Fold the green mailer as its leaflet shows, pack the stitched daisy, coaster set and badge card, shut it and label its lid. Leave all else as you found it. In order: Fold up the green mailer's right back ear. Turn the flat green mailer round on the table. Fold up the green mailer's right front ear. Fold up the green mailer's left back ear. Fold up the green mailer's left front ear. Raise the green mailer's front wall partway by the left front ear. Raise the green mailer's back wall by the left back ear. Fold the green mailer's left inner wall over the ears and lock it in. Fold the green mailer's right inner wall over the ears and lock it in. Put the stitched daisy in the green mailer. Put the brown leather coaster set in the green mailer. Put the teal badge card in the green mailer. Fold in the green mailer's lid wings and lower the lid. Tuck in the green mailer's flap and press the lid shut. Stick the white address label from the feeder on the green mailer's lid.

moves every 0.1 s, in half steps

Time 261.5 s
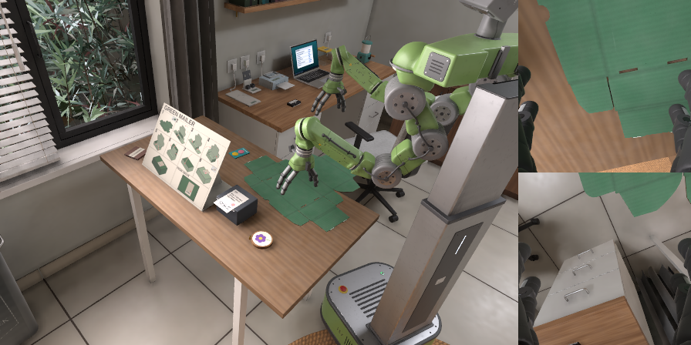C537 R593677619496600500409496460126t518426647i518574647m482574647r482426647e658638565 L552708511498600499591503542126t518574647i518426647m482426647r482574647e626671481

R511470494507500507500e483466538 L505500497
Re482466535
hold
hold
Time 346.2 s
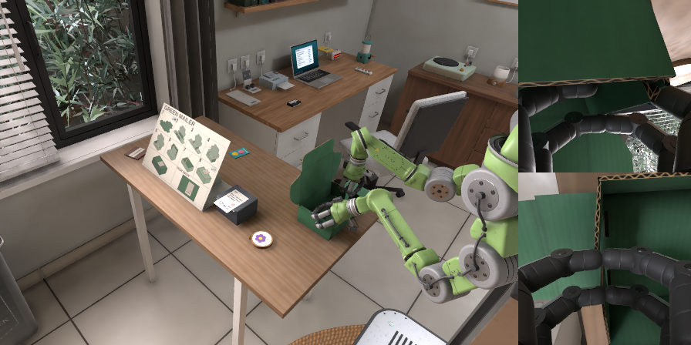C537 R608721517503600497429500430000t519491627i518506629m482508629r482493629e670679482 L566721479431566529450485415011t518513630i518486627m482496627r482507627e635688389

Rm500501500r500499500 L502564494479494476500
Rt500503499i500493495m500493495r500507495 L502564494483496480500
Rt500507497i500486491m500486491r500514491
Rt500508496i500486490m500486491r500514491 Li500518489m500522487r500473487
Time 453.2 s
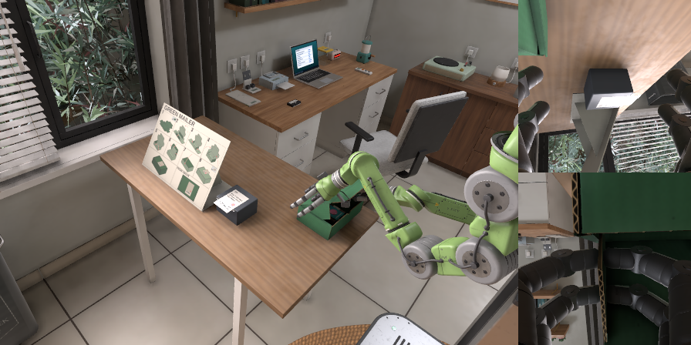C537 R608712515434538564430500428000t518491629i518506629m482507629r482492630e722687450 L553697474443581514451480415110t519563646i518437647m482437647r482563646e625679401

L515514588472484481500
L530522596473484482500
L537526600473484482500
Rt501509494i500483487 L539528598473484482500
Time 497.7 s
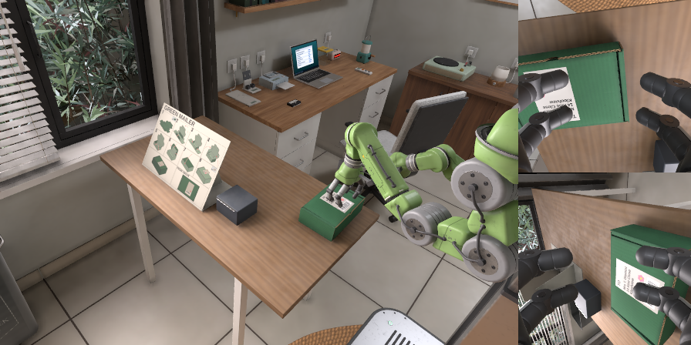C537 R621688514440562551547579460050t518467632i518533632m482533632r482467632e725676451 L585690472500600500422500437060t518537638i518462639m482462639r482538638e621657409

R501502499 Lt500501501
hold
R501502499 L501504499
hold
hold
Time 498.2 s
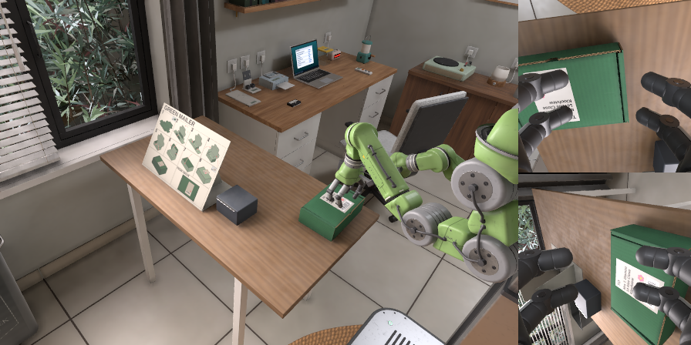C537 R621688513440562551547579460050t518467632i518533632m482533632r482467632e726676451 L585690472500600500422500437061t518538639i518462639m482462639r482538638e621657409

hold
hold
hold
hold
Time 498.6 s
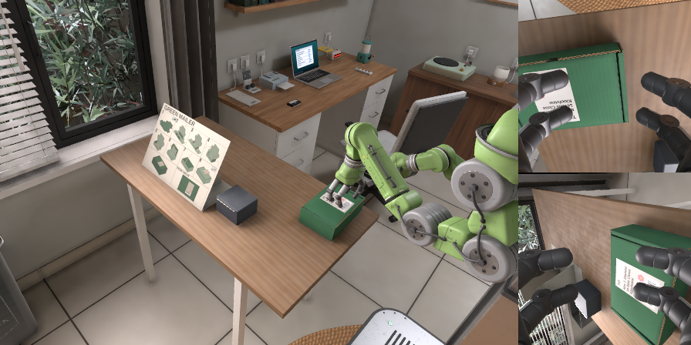C537 R621688513440562551547579460050t518467632i518533632m482533632r482467632e726676451 L585690472500600500422500437061t518538639i518462639m482462639r482538638e621657409

hold
hold
hold
hold
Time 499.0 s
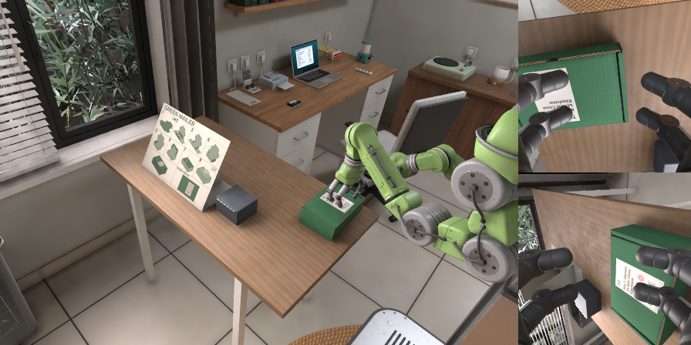C537 R621688513440562551547579460050t518467632i518533632m482533632r482467632e726676451 L585690472500600500422500437061t518538639i518462639m482462639r482538638e621657409

done
